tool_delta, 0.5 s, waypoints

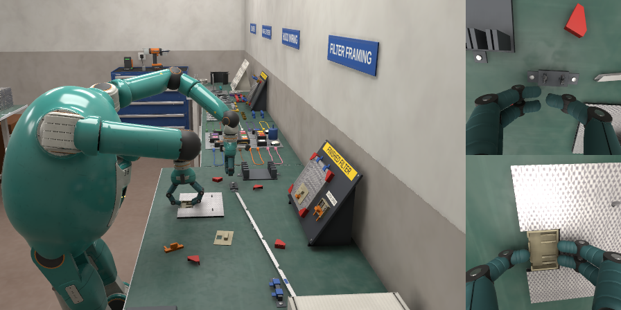R -174 668 1496, 7 100 1, 100 -7 6, 38, tips 0 -27 130, 12 27 131, -12 27 131. L -13 627 1705, -1 100 0, 6 0 -100, 6, tips 0 12 130, 12 -11 131, -12 -11 131. Base. Camera 676, 0 30 95, 100 0 0

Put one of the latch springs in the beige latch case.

R500501482501500500503t500498500i500501500m500501500 L500500500t500500500i500500499m500499500 B500500500
